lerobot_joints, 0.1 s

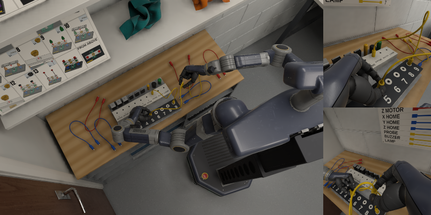R joints -4 58 -75 90 43 -48 76, 353 275 258, -36 62 -70, 86 51 0, 2, tips 15 35 124, 16 58 125, 7 45 63, -10 43 56, -22 41 51. L joints 83 36 -24 46 66 -108 -60, 311 467 67, -8 -69 -72, -98 20 -9, 2, tips 18 -34 124, 16 -57 126, 7 -45 63, -10 -43 56, -22 -42 51. Torso joints 639. Base. Camera -116 538 1444, 31 -10 -95, -30 -96 1
{"right_j1.pos": -4.1, "right_j2.pos": 58.3, "right_j3.pos": -75.4, "right_j4.pos": 90.3, "right_j5.pos": 43.5, "right_j6.pos": -47.8, "right_j7.pos": 76.1, "right_grip.pos": 2, "right_thumb_x.pos": 15.3, "right_thumb_y.pos": 34.6, "right_thumb_z.pos": 124.1, "right_index_x.pos": 15.8, "right_index_y.pos": 57.7, "right_index_z.pos": 125.5, "right_middle_x.pos": 6.6, "right_middle_y.pos": 44.7, "right_middle_z.pos": 63.2, "right_ring_x.pos": -10.3, "right_ring_y.pos": 43.1, "right_ring_z.pos": 55.6, "right_little_x.pos": -21.8, "right_little_y.pos": 41.5, "right_little_z.pos": 50.7, "left_j1.pos": 83.0, "left_j2.pos": 36.2, "left_j3.pos": -23.6, "left_j4.pos": 46.4, "left_j5.pos": 66.4, "left_j6.pos": -108.1, "left_j7.pos": -59.6, "left_grip.pos": 2, "left_thumb_x.pos": 18.0, "left_thumb_y.pos": -34.2, "left_thumb_z.pos": 123.6, "left_index_x.pos": 16.3, "left_index_y.pos": -56.9, "left_index_z.pos": 125.7, "left_middle_x.pos": 6.7, "left_middle_y.pos": -44.7, "left_middle_z.pos": 62.7, "left_ring_x.pos": -9.9, "left_ring_y.pos": -42.7, "left_ring_z.pos": 56.0, "left_little_x.pos": -22.2, "left_little_y.pos": -41.7, "left_little_z.pos": 51.0, "t1.pos": 638.8, "forward.pos": 0.0, "left.pos": 0.0, "turn_left.pos": 0.0}

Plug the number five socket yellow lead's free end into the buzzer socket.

{"right_j1.pos": -4.2, "right_j2.pos": 58.4, "right_j3.pos": -75.4, "right_j4.pos": 90.2, "right_j5.pos": 43.5, "right_j6.pos": -47.8, "right_j7.pos": 76.2, "right_grip.pos": 0, "right_thumb_x.pos": 16.9, "right_thumb_y.pos": 51.6, "right_thumb_z.pos": 118.2, "right_index_x.pos": 18.7, "right_index_y.pos": 40.8, "right_index_z.pos": 119.4, "right_middle_x.pos": 6.5, "right_middle_y.pos": 44.8, "right_middle_z.pos": 63.5, "right_ring_x.pos": -10.6, "right_ring_y.pos": 43.4, "right_ring_z.pos": 55.4, "right_little_x.pos": -21.4, "right_little_y.pos": 41.5, "right_little_z.pos": 50.7, "left_j1.pos": 82.8, "left_j2.pos": 36.0, "left_j3.pos": -23.8, "left_j4.pos": 44.8, "left_j5.pos": 65.9, "left_j6.pos": -107.0, "left_j7.pos": -61.0, "left_grip.pos": 0, "left_thumb_x.pos": 17.0, "left_thumb_y.pos": -57.1, "left_thumb_z.pos": 114.6, "left_index_x.pos": 20.3, "left_index_y.pos": -32.0, "left_index_z.pos": 113.8, "left_middle_x.pos": 6.7, "left_middle_y.pos": -44.7, "left_middle_z.pos": 63.3, "left_ring_x.pos": -10.0, "left_ring_y.pos": -42.9, "left_ring_z.pos": 55.8, "left_little_x.pos": -21.9, "left_little_y.pos": -41.7, "left_little_z.pos": 50.9, "t1.pos": 638.5, "forward.pos": 0.0, "left.pos": -0.2, "turn_left.pos": 0.0}
